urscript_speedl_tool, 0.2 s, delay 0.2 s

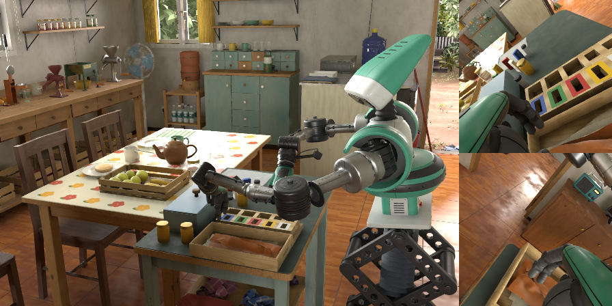R 172 649 1479, -1 100 1, -34 1 -94, 41, tips 15 18 124, 24 75 126, 6 75 126, -10 40 66, -22 39 59. L -46 680 1516, 3 100 8, -25 9 -96, 27, tips 15 -26 124, 24 -68 126, 7 -68 125, -10 -40 66, -21 -39 60. Base. Camera 1594, -1 29 96, 100 2 0

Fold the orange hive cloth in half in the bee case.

speedl(in_tool([0.001, 0.000, -0.003, 0.00, 0.00, 0.00]), a=5) # right
rq_move(145) # right
set_thumb([0.000, 0.000, 0.000]) # right
set_index([0.000, 0.000, 0.000]) # right
set_middle([0.000, 0.000, 0.000]) # right
set_ring([0.000, 0.000, 0.000]) # right
set_little([0.000, 0.000, 0.000]) # right
speedl(in_tool([0.021, -0.028, 0.059, 0.22, 0.02, 0.15]), a=5) # left
rq_move(222) # left
set_thumb([0.000, -0.015, 0.000]) # left
set_index([0.000, 0.017, -0.001]) # left
set_middle([0.000, 0.016, 0.000]) # left
set_ring([0.000, 0.000, 0.000]) # left
set_little([0.000, 0.000, 0.000]) # left
set_base([0.000, 0.000, 0.00])
